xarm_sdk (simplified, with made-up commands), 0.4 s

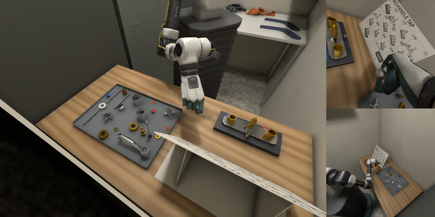R 488 -345 134, 0 0 -100, 98 -19 0, 19, tips 17 23 107, 17 69 108, 6 44 64, -10 42 58, -22 41 52. Base. Camera 812 -578 589, -62 20 -76, 35 93 -4
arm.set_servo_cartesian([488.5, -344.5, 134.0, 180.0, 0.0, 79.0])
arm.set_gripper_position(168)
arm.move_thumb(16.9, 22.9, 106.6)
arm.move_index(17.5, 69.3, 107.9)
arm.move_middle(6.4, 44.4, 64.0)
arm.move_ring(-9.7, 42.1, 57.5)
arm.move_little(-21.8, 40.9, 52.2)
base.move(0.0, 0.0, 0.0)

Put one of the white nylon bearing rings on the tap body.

arm.set_servo_cartesian([531.6, -274.6, 141.8, 180.1, 0.0, 97.1])
arm.set_gripper_position(32)
arm.move_thumb(16.7, 24.6, 105.6)
arm.move_index(18.4, 63.4, 105.1)
arm.move_middle(6.5, 44.4, 63.9)
arm.move_ring(-9.8, 42.5, 57.5)
arm.move_little(-21.4, 40.6, 52.2)
